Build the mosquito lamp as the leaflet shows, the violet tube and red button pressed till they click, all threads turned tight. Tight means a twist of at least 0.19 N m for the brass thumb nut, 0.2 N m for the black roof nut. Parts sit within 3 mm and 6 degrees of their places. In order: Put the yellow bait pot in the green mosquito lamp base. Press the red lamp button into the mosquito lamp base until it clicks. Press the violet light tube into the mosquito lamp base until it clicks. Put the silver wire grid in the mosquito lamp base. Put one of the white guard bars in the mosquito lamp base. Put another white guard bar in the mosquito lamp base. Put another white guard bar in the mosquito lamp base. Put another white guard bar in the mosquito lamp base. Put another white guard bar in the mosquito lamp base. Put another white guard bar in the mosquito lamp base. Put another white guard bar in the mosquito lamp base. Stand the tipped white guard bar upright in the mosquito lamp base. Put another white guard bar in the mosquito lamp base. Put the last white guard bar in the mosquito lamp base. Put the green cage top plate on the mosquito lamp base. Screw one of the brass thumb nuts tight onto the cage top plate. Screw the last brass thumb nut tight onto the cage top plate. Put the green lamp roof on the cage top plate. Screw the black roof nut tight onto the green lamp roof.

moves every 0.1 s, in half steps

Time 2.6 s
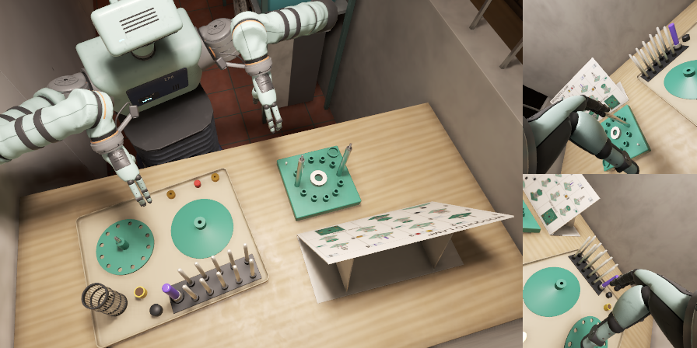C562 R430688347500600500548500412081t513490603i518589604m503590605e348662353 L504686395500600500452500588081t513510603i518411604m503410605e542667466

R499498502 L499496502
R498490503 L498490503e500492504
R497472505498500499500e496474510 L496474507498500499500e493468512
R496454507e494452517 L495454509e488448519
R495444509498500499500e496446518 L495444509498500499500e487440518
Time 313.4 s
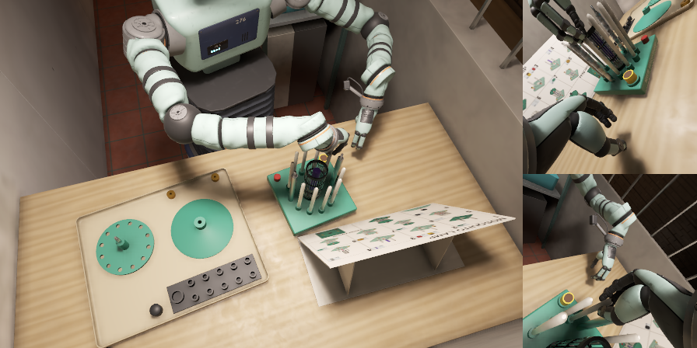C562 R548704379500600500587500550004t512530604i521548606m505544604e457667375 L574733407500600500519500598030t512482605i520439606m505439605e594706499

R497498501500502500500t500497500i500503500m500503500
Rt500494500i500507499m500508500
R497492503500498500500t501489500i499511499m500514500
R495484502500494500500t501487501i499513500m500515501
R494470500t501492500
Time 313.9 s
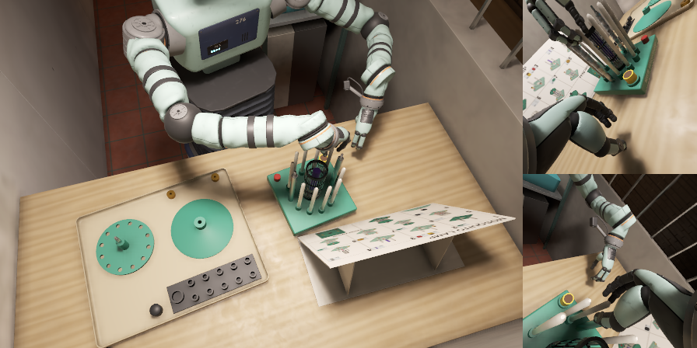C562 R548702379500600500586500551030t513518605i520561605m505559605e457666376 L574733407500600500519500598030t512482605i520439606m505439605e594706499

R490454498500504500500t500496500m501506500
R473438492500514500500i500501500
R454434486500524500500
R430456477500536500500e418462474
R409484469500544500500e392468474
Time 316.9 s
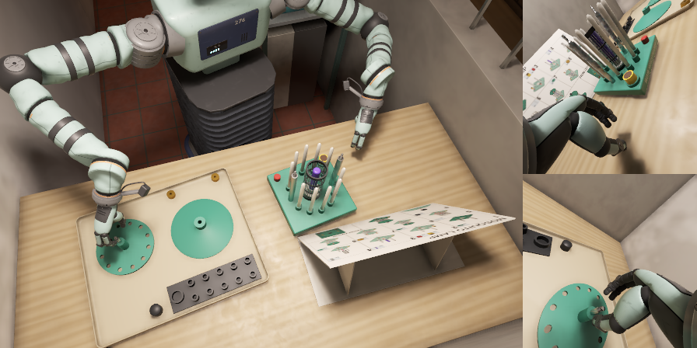C562 R408721328500600500456500410035t513516604i520563605m506563605e366651397 L574733407500600500519500598030t512482605i520439606m505439605e594706499

R471504492500516500500
R486500497500508500500
hold
hold
hold
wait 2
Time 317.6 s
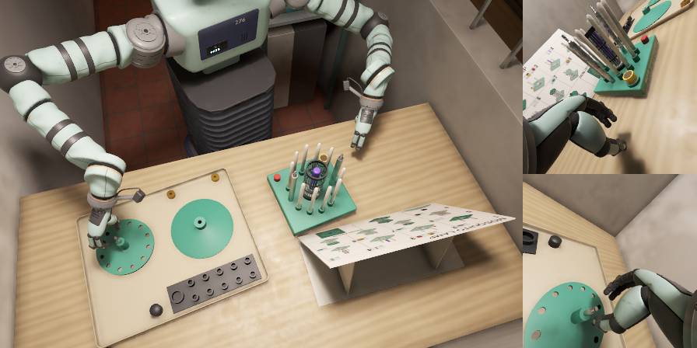C562 R405722327500600500451500413035t513516604i520563605m506563605e366651397 L574733407500600500519500598030t512482605i520439606m505439605e594706499

R504496501
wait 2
R501496503
hold
R501498503
R501518504
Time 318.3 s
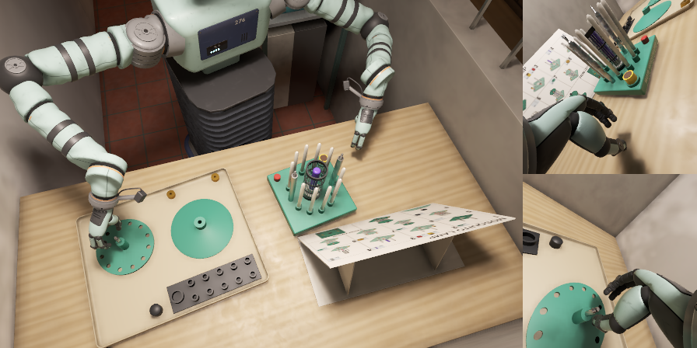C562 R406722327500600500452500412035t513516604i520563605m506563605e366652397 L574733407500600500519500598030t512482605i520439606m505439605e594706499

R500542506
R501556504e514512479
R501558503e517514476
R499548502
R499536504
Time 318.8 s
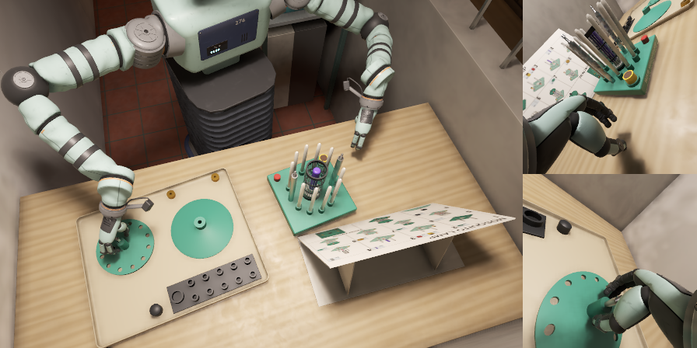C562 R406737327500600500452500412035t513516604i520563605m506563605e369655392 L574733407500600500519500598030t512482605i520439606m505439605e594706499

R499518504
hold
hold
hold
Rt500505500i500494500m500496500
hold
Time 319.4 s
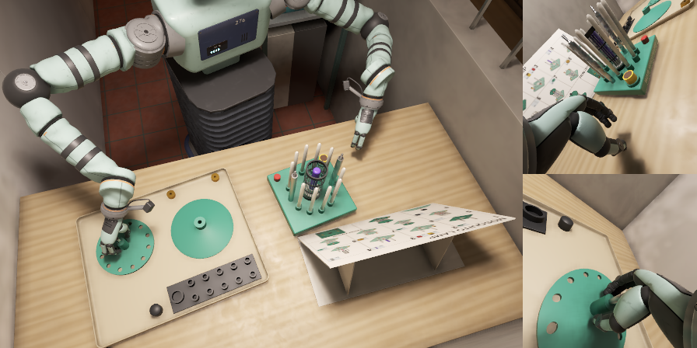C562 R406739327500600500452500413031t513518604i520560606m506562605e370656392 L574733407500600500519500598030t512482605i520439606m505439605e594706499

Rt500505500i500494500m500496500
Rt500504500i500494500m500496500
Rt500504500i500494500m500496500
Rt500504500i500498500m500496501
Rt500499500i500500499m500496500
Rm500495500
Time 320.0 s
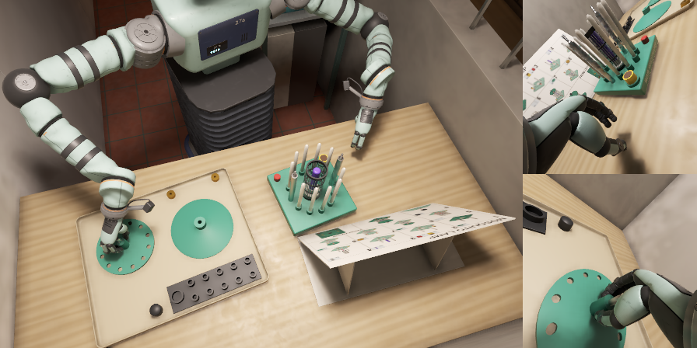C562 R406739327500600500452500413021t513522605i520555605m506555605e370656392 L574733407500600500519500598030t512482605i520439606m505439605e594706499

Rt500501500i500498500m500499500
Rt500507498i499496499m500499499
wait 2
R501484503t501506499m500498499
R503460503
R509432503
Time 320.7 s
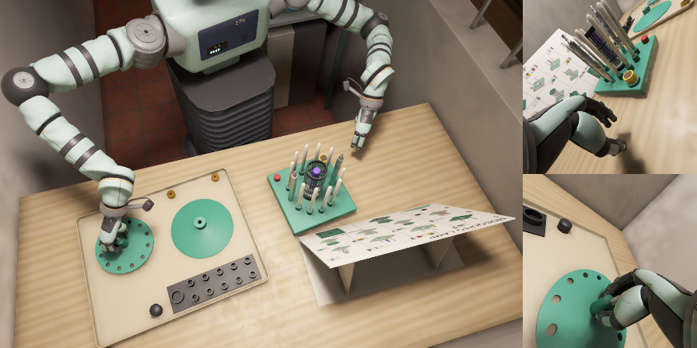C562 R406735327500600500452500412019t513523604i520554605m506555605e369655393 L574733406500600500519500598030t512482605i520439606m505439605e594706499

R519410507500498500500i500496500
R536404513500496500500t500507498m499497499
R555412520500496500500i500495499
R573426522500494500500
R587440525500492500500
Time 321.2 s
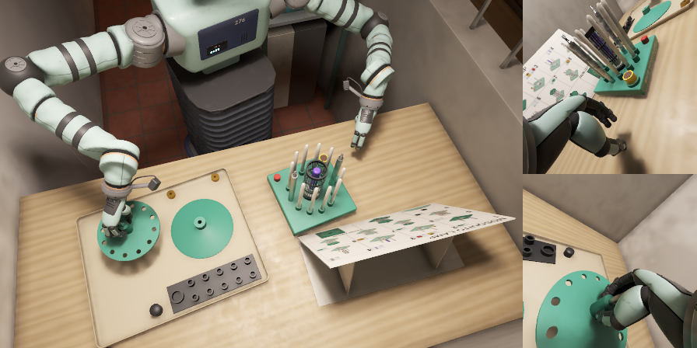C562 R418713331500600500455500411018t512523604i521553606m505554605e369650394 L574733407500600500519500598030t512482605i520439606m505439605e594706499

R594452530500490500500t501507499i499496499
R595460530500490500500e552488457
R597464531500492500500e557488455
R597464531500492500500e563490455
R597466531500490500500e569490457
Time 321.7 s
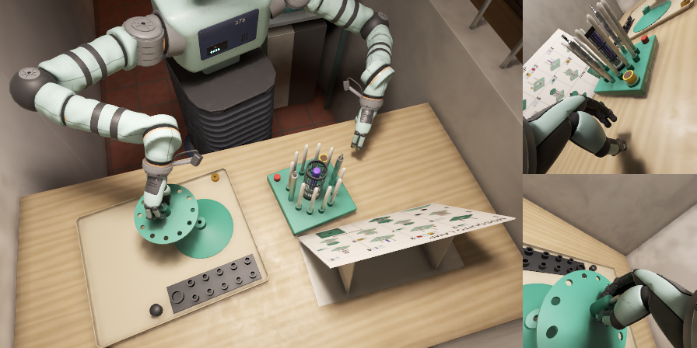C562 R445703339500600499462499407018t512523604i520553606m505554605e382648383 L574733407500600500519500598030t512482605i520439606m505439605e594706499

R597464531501490498500e573484463
R597462531501490498500
R595462530500490500500
R595464530500492500500
R597464531500492500500
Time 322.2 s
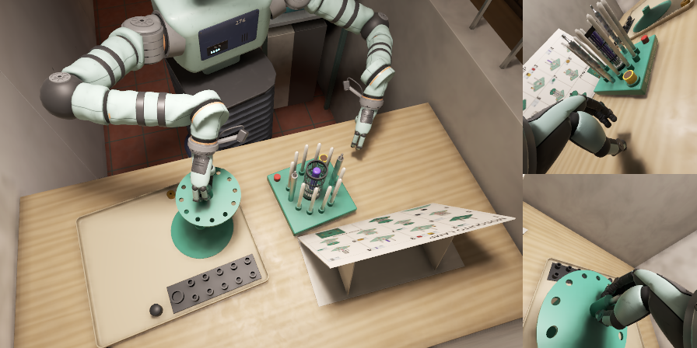C562 R472693346500600500471500404018t512523604i520554606m505554605e404642375 L574733407500600500519500598030t512482605i520439606m505439605e594706499

R597464531501490498500
R595464532501490498500
R593464531500490500500
R594464530498490499500
R595466530499490497500
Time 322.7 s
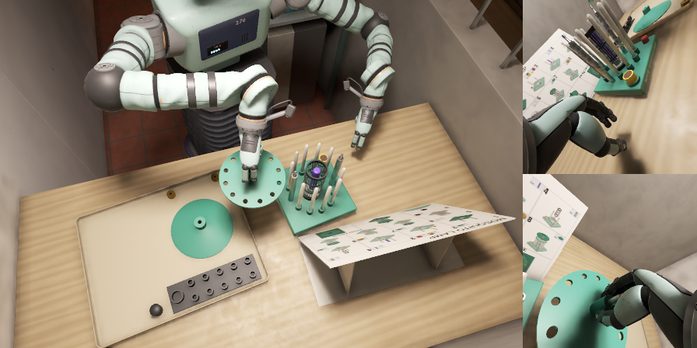C562 R499684354499600500480500402018t512523604i520554606m505554605e429635375 L574733407500600500519500598030t512482605i520439606m505439605e594706499

R595466530499490497500e588498515
R594464530499490497500e591502520
R594464530501492498500
R592470529501492498500t502507498i499495498
R586482527499490497500
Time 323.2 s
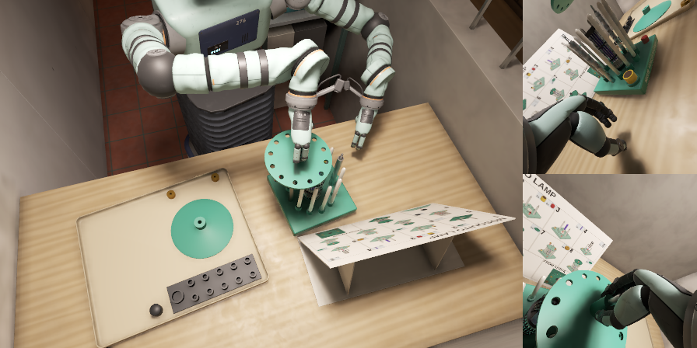C562 R526676363499600500488500401018t512523604i520553606m505554605e454634383 L574733407500600500519500598030t512482605i520439606m505439605e594706499

R570504523499492497500
R544530514
R521542506499498497500
R504538501
R497522501m501498500
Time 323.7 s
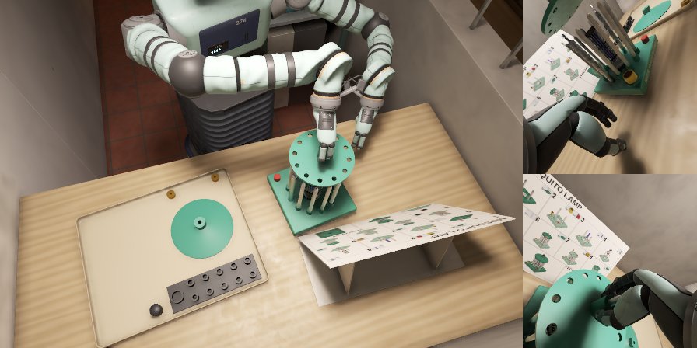C562 R538684366500600500492500400018t513523604i520553605m505554605e465640386 L574733407500600500519500598030t512482605i520439606m505439605e594706499

R496508501
hold
hold
hold
hold
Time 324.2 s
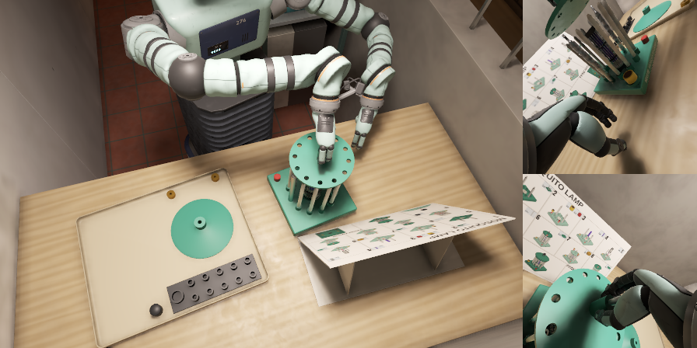C562 R538685366500600500492500400018t513523604i520553605m506554605e464640386 L574733407500600500519500598030t512482605i520439606m505439605e594706499

hold
R494494500
R492494499
hold
hold
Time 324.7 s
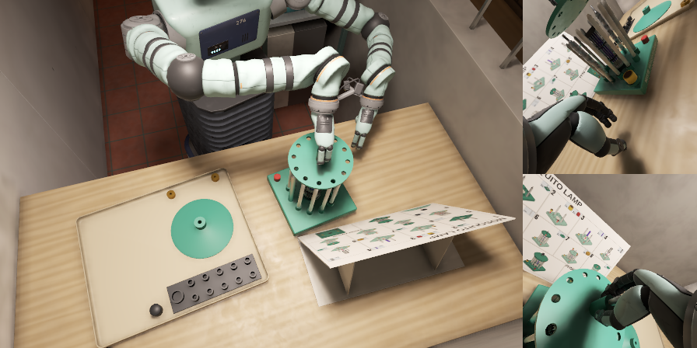C562 R538685366501600500492500400018t513523604i520553605m506554605e464640385 L574733407500600500519500598030t512482605i520439606m505439605e594706499

R497496503499498502500
R496496505499500504500
R496500505496500505500
R496518505
R495536502
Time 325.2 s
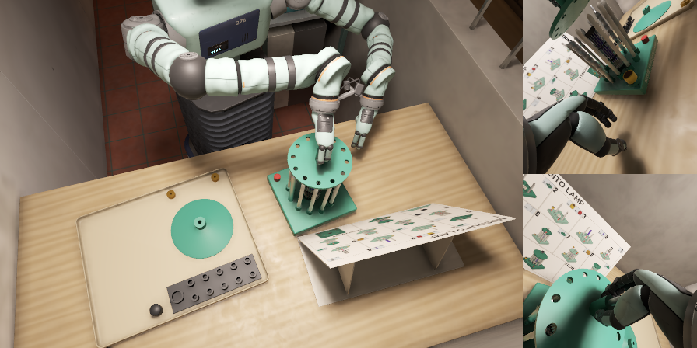C562 R538687366498600498492498400018t513523604i520553605m506554605e465641386 L574733407500600500519500598030t512482605i520439606m505439605e594706499

R496540501e508532490
R497530501e507530492
R497514501
hold
hold
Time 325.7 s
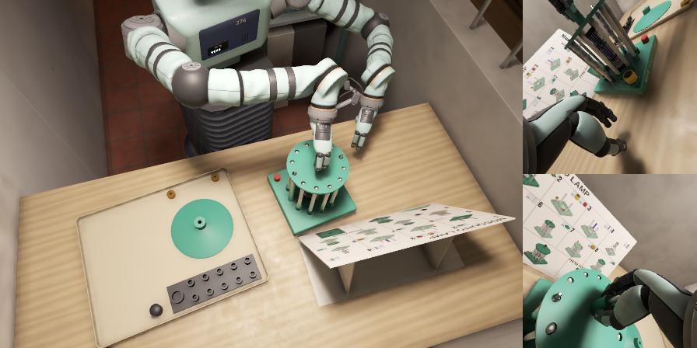C562 R538694366498600498492498400018t513523604i520553605m506554605e465645384 L574733407500600500519500598030t512482605i520439606m505439605e594706499

R496500501
Rt500507499
Lt513494500i500492500m500496502
Lt534478493i501472497m500484503
Lt543461480i502456488m500455497
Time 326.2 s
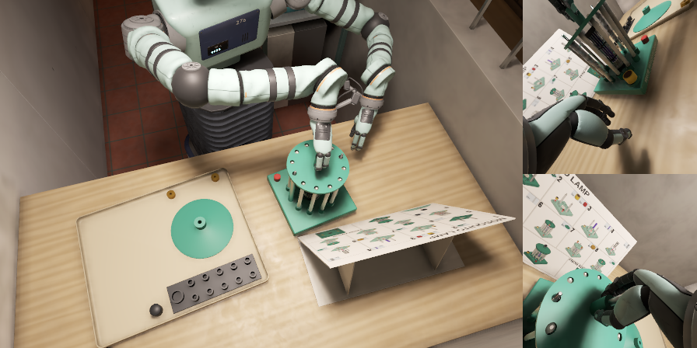C562 R538694366498600498492498400018t513523605i520553605m506554605e465645384 L574733407500600500519500598033t536470603i521421605m505428608e594706499

Lt530450467i502453478m499443485
Lt505451463i501471482m498454480
Lt490466474i500485487m498479486
Lt491485488i500496496m499493494
Lt494496499i500502502m500504502
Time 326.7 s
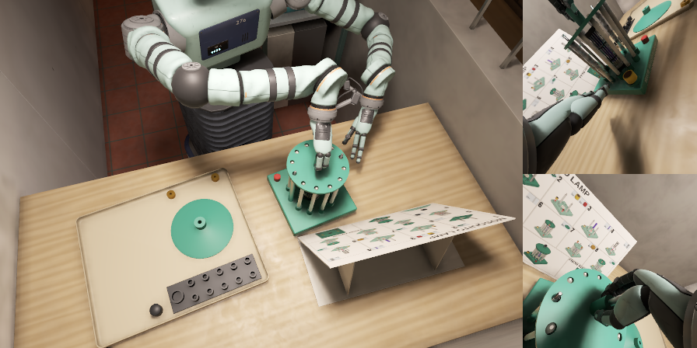C562 R538694366498600498492498400018t513523605i520553605m506554605e465645384 L574733407500600500519500598024t551415563i523382584m504375590e594706499

Lt495506509i501509509m500543517
Lt490512514i501519515m501582499
Lt482516513i502517512m501579463
Lt481513508m500547451
Lt487508504i500509504
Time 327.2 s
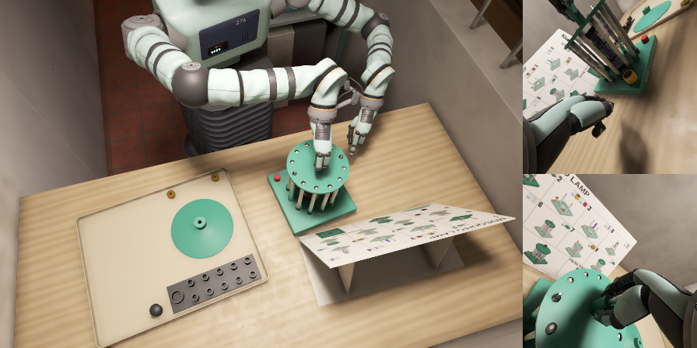C562 R538694366498600498492498400018t513523605i520553605m506554605e465645384 L574733407500600500519500598000t530431579i525402600m504467563e594706499

Lt495504500m500501489
Lt499503501m500500494
R496496501 Lt500502500m500499496
Lt500501500m500499497
hold
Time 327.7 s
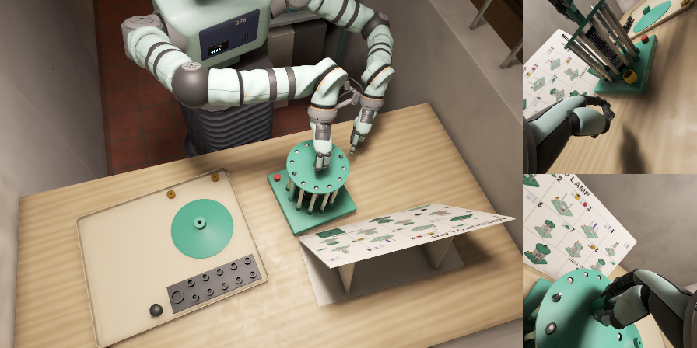C562 R538694366498600498492498400018t513523605i520553605m506554605e465645384 L574733407500600500519500598000t528434580i524407602m504466554e594706499

hold
R496496501
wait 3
Rt499507498i499496499
R496500501500502500500t499503500i499498500m500499500
Rt500499500i500501500m500501500
R496496501
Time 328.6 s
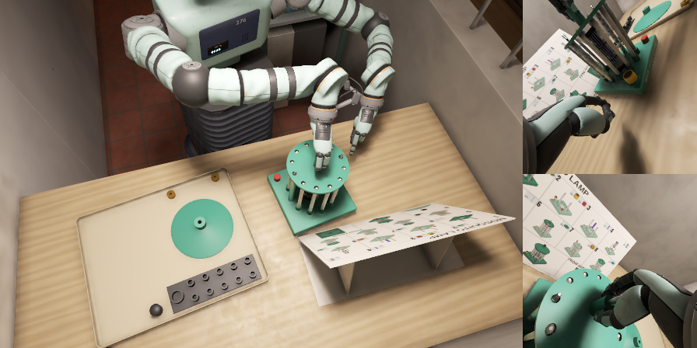C562 R537694366497600498492498400021t513521605i520554605m506554606e465645384 L574733407500600500519500598000t528434580i524407602m504466554e594706499

R496490501t500499500i500502500m500502500
R497472501t500498500i500502500m500503500
R497452503500498500500t500497500i500503500m500504500
R490436505500494500500t500494500i500507500m500508500
R479432505500488500500t500496500m500506500
